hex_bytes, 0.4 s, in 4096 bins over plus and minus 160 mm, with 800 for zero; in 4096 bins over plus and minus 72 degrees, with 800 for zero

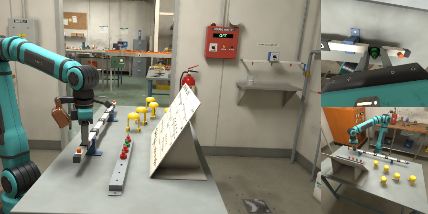R -258 355 911, 0 100 0, 36 0 -93, 32. Camera 446, 1 24 97, 100 -4 0

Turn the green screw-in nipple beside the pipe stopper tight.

8087FE8027F47FC2B1B69
